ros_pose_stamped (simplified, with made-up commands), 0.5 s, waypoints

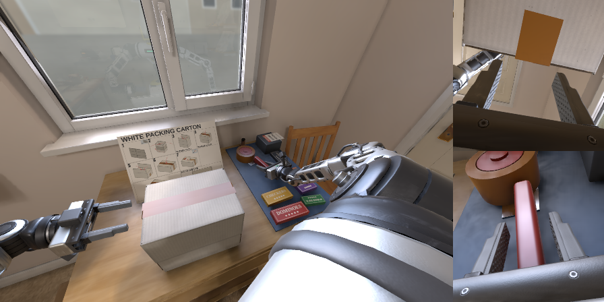R 420 -604 35, 90 -17 -40, -19 -98 0, 48. L 440 3 222, -38 -92 -14, 93 -38 0, 60. Base. Head -42 38. Camera 104 -58 601, 59 -53 -62, -67 -74 0
right_pose: {position: {x: 0.4196, y: -0.6036, z: 0.0347}, orientation: {x: 0.834, y: -0.080, z: 0.543, w: 0.051}}
right_gripper: {position: 0.0479}
left_pose: {position: {x: 0.4398, y: 0.0035, z: 0.2217}, orientation: {x: 0.626, y: 0.422, z: -0.545, w: 0.364}}
left_gripper: {position: 0.0601}
base: {forward: 0.0000, left: 0.0000, turn_left: 0.000}
head: {pan: -0.731, tilt: 0.664}

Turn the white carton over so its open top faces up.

right_pose: {position: {x: 0.3763, y: -0.5823, z: 0.1250}, orientation: {x: 0.858, y: -0.173, z: 0.483, w: 0.015}}
left_pose: {position: {x: 0.4398, y: 0.0035, z: 0.2218}, orientation: {x: 0.627, y: 0.422, z: -0.545, w: 0.364}}
